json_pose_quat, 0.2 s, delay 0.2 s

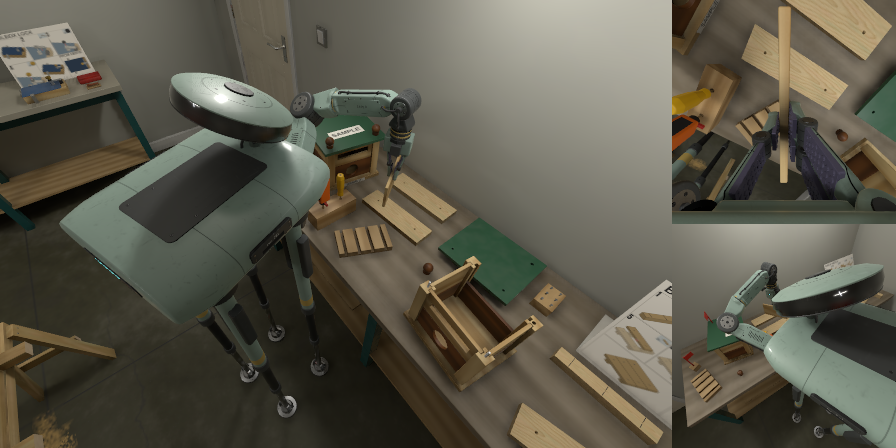R 533 -214 261, 0 0 -100, 22 -97 0, 10. Base. Camera -258 -508 957, 54 36 -76, 55 -83 0
{"arm": {"position": [0.533, -0.214, 0.261], "rotation": [0.002, -0.994, -0.112, 0.002], "gripper": 0.010}, "base": [0.000, 0.000, 0.000]}

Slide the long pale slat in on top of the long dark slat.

{"arm": {"position": [0.533, -0.215, 0.261], "rotation": [0.001, -0.994, -0.113, 0.001], "gripper": 0.007}, "base": [-0.002, -0.008, -0.034]}
